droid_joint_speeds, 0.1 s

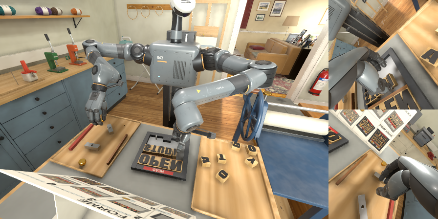R joints 37 93 -47 139 50 -59 66, 505 -232 112, -1 0 -100, 100 9 -1, 18, tips 17 29 124, 25 64 124, 6 64 124, -13 40 67. L joints 79 60 -77 99 124 -90 -125, 502 143 72, 14 -17 -98, 99 12 12, 47, tips 16 -15 124, 26 -78 125, 6 -78 125, -13 -40 66. Torso joints 648. Base. Camera 945 201 538, -80 -23 -55, -29 96 2

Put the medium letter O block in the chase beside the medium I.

[0.00, 0.03, 0.02, 0.01, 0.03, 0.01, 0.00, 0.82, 0.000, 0.000, 0.000, 0.000, 0.000, 0.000, 0.000, 0.000, 0.000, 0.000, 0.000, 0.000, 0.11, 0.51, -0.24, 0.31, 0.12, -0.02, -0.17, 0.52, 0.000, 0.000, 0.000, 0.000, 0.000, 0.000, 0.000, 0.000, 0.000, 0.000, 0.000, 0.000, -0.007, 0.000, 0.000, 0.00]
